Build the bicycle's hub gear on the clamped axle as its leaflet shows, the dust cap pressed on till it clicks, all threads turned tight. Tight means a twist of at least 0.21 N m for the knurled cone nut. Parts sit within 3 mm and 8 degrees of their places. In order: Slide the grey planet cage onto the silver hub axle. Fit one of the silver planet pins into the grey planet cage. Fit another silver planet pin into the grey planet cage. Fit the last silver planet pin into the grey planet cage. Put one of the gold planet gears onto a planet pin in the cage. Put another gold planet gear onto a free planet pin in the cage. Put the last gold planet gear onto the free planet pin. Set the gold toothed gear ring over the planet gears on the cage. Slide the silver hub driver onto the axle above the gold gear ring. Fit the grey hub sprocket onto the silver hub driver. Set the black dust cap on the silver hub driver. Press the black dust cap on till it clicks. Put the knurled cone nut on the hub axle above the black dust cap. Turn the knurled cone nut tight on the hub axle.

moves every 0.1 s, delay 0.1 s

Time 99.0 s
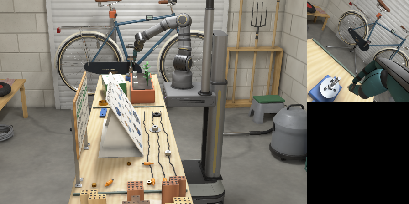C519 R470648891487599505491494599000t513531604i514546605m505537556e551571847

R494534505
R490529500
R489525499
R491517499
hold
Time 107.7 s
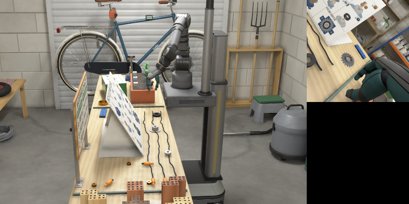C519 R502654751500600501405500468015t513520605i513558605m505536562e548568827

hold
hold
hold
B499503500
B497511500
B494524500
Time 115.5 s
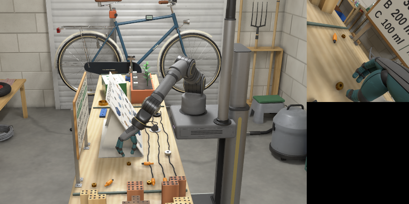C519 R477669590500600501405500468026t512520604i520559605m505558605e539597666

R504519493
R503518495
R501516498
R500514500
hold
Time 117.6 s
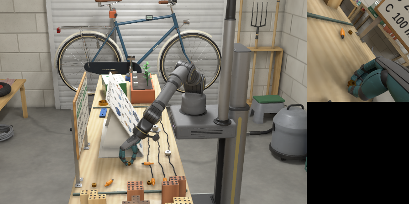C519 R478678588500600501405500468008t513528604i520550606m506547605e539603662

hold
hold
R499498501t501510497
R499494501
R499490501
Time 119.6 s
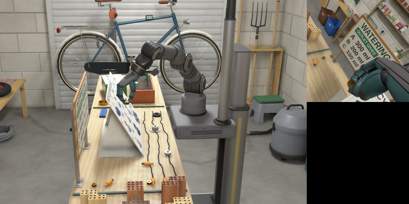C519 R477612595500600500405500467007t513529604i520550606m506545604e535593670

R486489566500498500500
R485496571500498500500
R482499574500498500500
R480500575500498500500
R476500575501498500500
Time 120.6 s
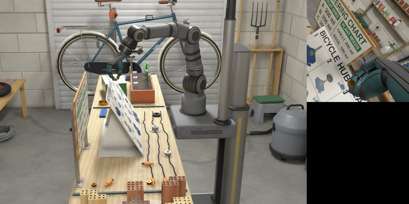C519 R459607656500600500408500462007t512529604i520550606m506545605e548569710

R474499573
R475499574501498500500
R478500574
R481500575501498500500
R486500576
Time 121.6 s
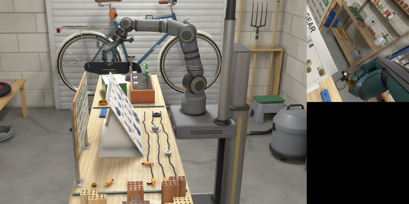C519 R447608721500600500410500457007t513529604i520550605m505545605e546569717

R506539557
R504555541500499500500e486503499
R502563523
R501562510
R501552503
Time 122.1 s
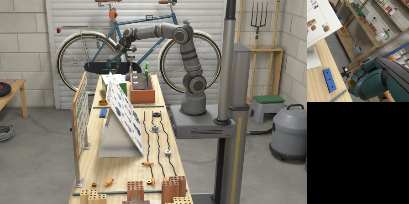C519 R449627740500600500411500455007t513529604i520550605m505545605e540570718

R500541501
R500525500
R500512500
hold
hold
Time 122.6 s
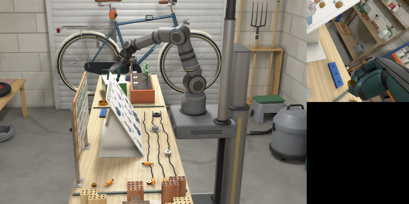C519 R450641741500600501411500455007t513529604i520550605m505545605e537571718

Rt501510497i499491497m501500500
hold
hold
R499500500
R499500499
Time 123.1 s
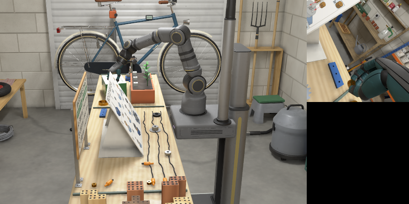C519 R450641741500600501411500455007t512529604i520550605m505546605e537571718

hold
hold
hold
hold
B500495500
Rt503509497m500499500 B500484500
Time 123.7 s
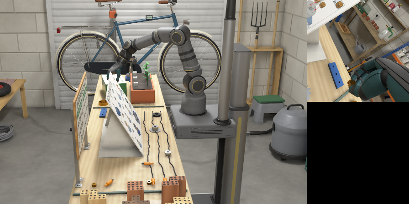C519 R450641740500600501411500455007t512529604i520550605m506546605e537571718

B499470499
B499457499
B499447499
B499440499
B499437499
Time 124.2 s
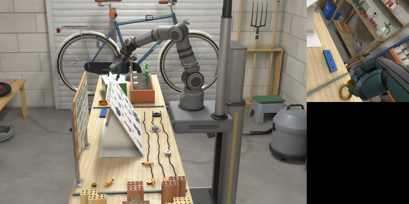C519 R448641761500600501410500456007t513529604i520550605m505545605e536571735

B499436499
B499439499
B499445499
B499454499
B499465499
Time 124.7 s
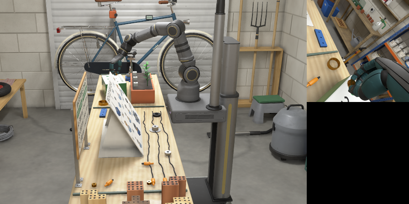C519 R447641793500600501410500456007t513529604i520550605m505545605e534571767

B499478500
R500500498
hold
hold
hold
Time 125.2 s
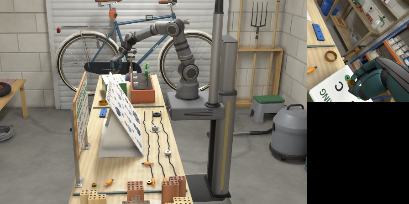C519 R447641800500600501410500456007t513529604i520550605m505545605e534571778

hold
hold
hold
R502501513500503500500
R504502527500506500500
R506504544500510501500
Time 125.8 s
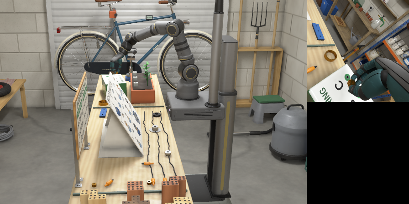C519 R447641803500600501410500457007t513529604i520550605m505545605e533571778

R508505554500512501500
R509506563500514501500
R510507568500515501500
R511507571500515501500
R511507572500516501500
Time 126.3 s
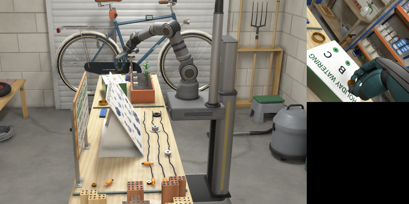C519 R451644827499600500403499475007t513529604i520550605m505545605e528573782

R511507572501516502500
R511507572501516502500e476519525
R511507571501516501500
R511507570500516501500
R510507564500514501500
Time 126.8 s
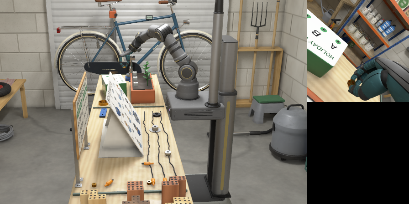C519 R456647858497600501400497499007t513529604i520550605m505545605e518581792

R509506556500513502500
R507504544501510501500
R505503533501508501500
R502502520
hold
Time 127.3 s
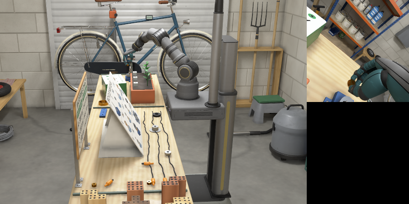C519 R459649879496600501401496515007t513529604i520550605m505545605e514590805

hold
hold
Rt503509498
R500501500
R497509499
R494518499
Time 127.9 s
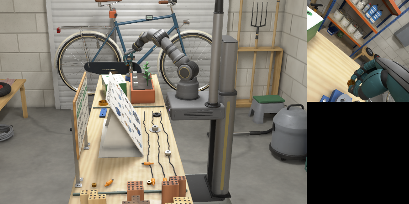C519 R459649881496600502401495516007t513529604i520550605m505545605e514591806

R495524502
R498525506
R503523509
R504520509
R503514506
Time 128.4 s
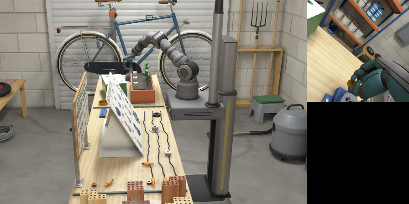C519 R458658883496600502401495516007t513529604i520550605m505545605e512594809

R501507503501500500500
R500502501
hold
hold
R501500505500499499500
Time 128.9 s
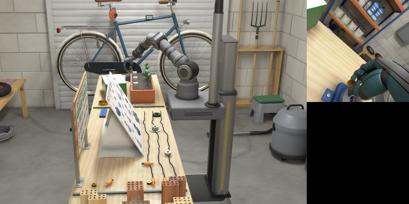C519 R459662884496600503401495516007t513529604i520550605m505545605e512596810

R503502510500498499500
R504503513500497498500
R504503511500497498500
R502502508
R501501505
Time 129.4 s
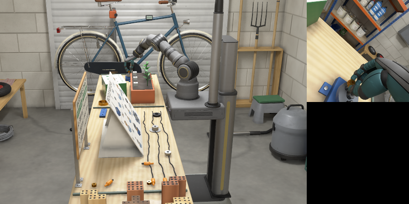C519 R460663888498600502401497513007t513529604i520550605m505545605e512599814

R500501503500499500500
R500501501
R500502500e497504500
R500503500
R500503500
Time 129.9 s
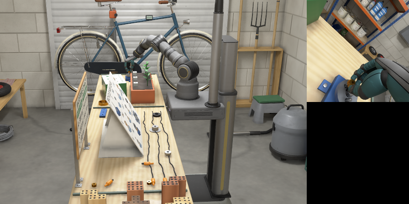C519 R460664889498600502401498511007t513529604i520550605m505545605e512601816

R500502500
hold
hold
hold
R499503500
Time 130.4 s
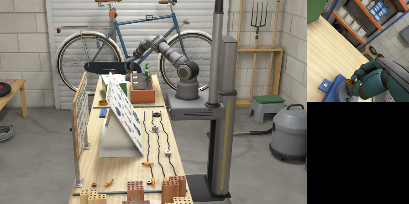C519 R461665889498600502401498511007t513529604i520550605m505545605e511602816

R499507500
R499509500
R500507500
R500504500
R500502500t501509497
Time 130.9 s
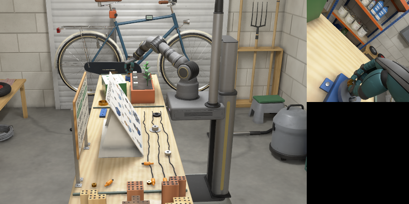C519 R460667889498600502401498511007t514529604i520550605m505545605e511603816

Rt501508497i498492497
Rt501506498i498493498
hold
Rt501505499i499494499
Rt500502499i500498499m500499500
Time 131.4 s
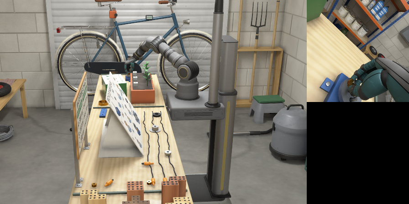C519 R460668889498600502401498511007t514528604i520551606m506546605e511603816

Rt500499500i500500499m500501500
Rt500499500i500501499m500502500
Rt500498500i500502500m500502500
Rt500498500i500502500m500503500
Rt500494500i500506500m500507500
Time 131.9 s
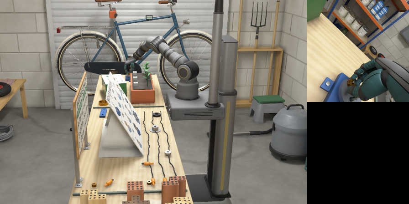C519 R460668889498600502401498511012t513526604i520553605m506548605e511603816

Rt500493500i500506500m500511500
Rt499495500i500504500
hold
hold
hold
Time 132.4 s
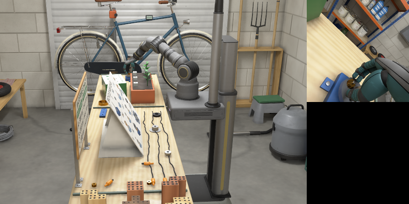C519 R460668889498600502401498511026t513520604i520558605m506559605e511603816

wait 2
R500498499
R500493499
R499486498
R497481494
R494475489
R493465486
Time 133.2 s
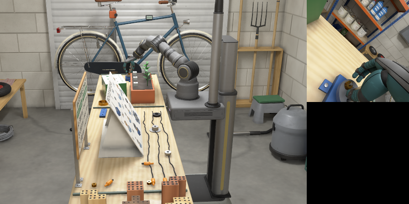C519 R460664889498600502401498511027t513520604i520558605m506559605e512601815

R494455485
R498446482500496500500
R502445475500490500500
R507456459500480499500
R511471443499471499500e512472473
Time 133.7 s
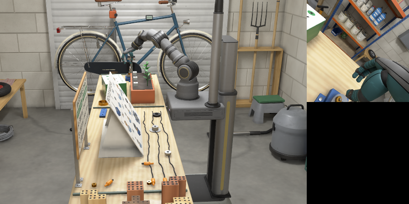C519 R459645882498600503400497507027t513520604i520558605m506559605e514593809

R513485430499465499500e513472469
R514494424499463499500
R514499422499462499500
R514500422499462499500
R514501422499461499500
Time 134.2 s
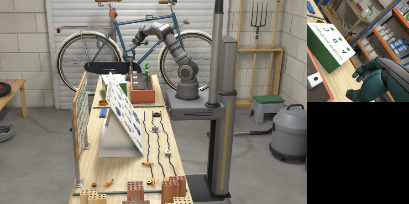C519 R464637854498600502408499461027t513520604i520558605m506559605e521580796

R515501422499461499500
R515501421499461499500
R515500421500461499500
R514500421500461499500
R514500422500461499500
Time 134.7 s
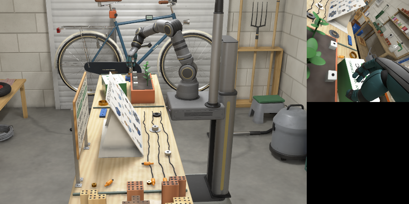C519 R470638820498600500444499417027t513520604i520558605m506559605e532572786

R514501422500461498500
R514501422500461498500
R515501422500462499500
R514500422500464499500
R514500421500472499500
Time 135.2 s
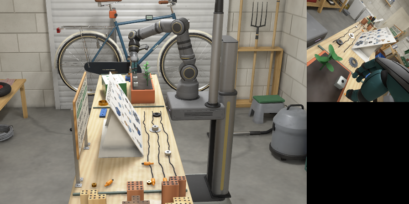C519 R476638786499600501498501400027t513520604i520558605m506559605e541569780

R513500420499483499500
R514500419499492500500
R514500419
R513500419
R512500419
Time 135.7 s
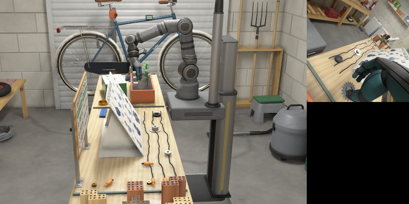C519 R482638752500600501525501403027t513520604i520558605m506559605e547568777

R512500419
R513500419
R514500419
R514499419
R515499419
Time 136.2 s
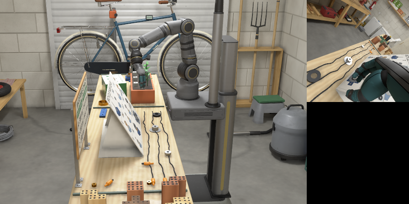C519 R488638717500600501525501403027t513520604i520558605m506559605e546568773

R516500419
R517500419
R517501420e481513463
R517506421
R516515425
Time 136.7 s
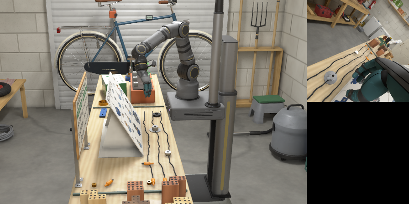C519 R495638682500600501525501403027t513520604i520558605m506559605e538572762

R512530441
R507541460
R502543480
R500537493
R499524499
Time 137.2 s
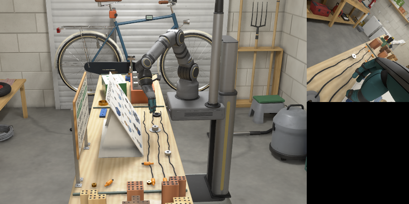C519 R501650658500600501525501403027t513520604i520558605m506559605e531580746

hold
R499503501
hold
hold
hold
B500501500
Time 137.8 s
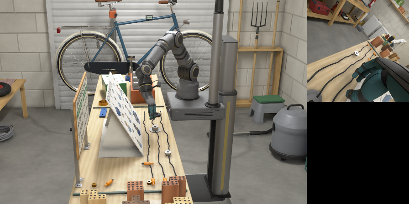C519 R501657658500600500524500403027t513520604i520558605m506559605e529581745

B498508500
B494520500
B490534500
B487546500
B484554500
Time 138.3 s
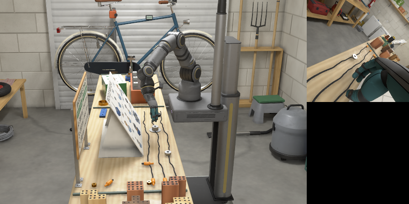C519 R504656649500600500524500403027t513520604i520558605m506559605e532581738

B483558500
B484557500
B485553500
B487544499
B491532499
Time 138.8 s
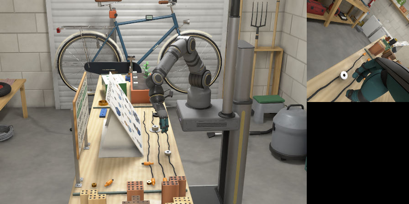C519 R515657619500600500524500403027t513520604i520558605m506559605e542581709

B495517500
B500508500
B504512500
B509526500
B514540500
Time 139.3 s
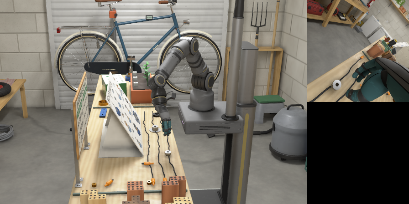C519 R516656611500600500524500403027t513520604i520558605m506559605e545581699

B517550500
B519556500
B520557499
B519555499
B516548500
